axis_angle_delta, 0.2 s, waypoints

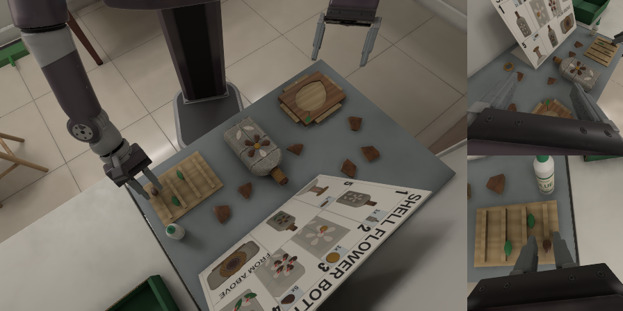R 567 -187 47, 48 28 -83, 51 -86 0, 29. L 413 311 246, 72 -33 -60, -52 -84 -16, 94. Base. Camera 780 1 675, -39 6 -92, 20 98 -2

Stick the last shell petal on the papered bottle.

right position: 0.4 0.2 -0.9; rotation: 0.00 0.03 -1.00 3.4
left position: 0.0 0.0 0.0
base: 0.0 0.0 0.0
